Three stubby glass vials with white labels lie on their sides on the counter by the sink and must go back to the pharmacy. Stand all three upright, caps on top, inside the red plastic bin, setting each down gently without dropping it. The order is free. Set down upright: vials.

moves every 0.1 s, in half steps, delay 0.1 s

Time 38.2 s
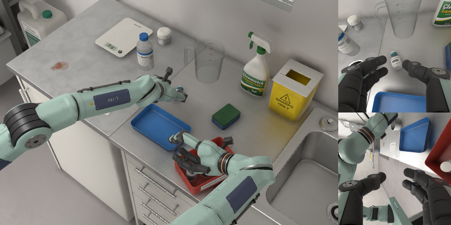C552 R505752416430544556534590473039t500469677i515530679m485530679e496694315 L500776496530570564585510449034t500529676i515473678m485473678e409705402

L502510504t500506500i500494500m500494500
L503520507t500509500i500491500m500491500
L508528512t500509500i500491500m500491500
L509538514
L510540515
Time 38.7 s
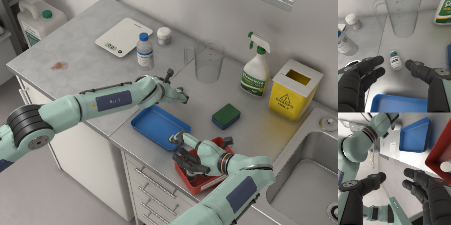C552 R505752416430544556534590473039t500469677i515530679m485530679e496694315 L501780497530570564585510449050t500538676i515465678m485465678e410708404

L510540515
L508536516i500499500
L507534514
L506526513
L504518509
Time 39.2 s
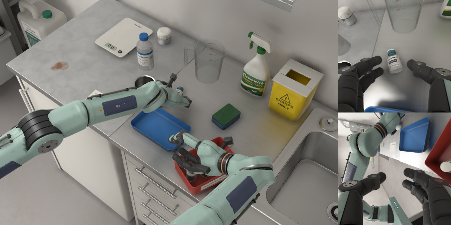C552 R505752416430544556534590473039t500469677i515530679m485530679e496694315 L504790501530570564585510449056t500540676i515462678m485462678e412719407

L503512505
hold
hold
hold
hold
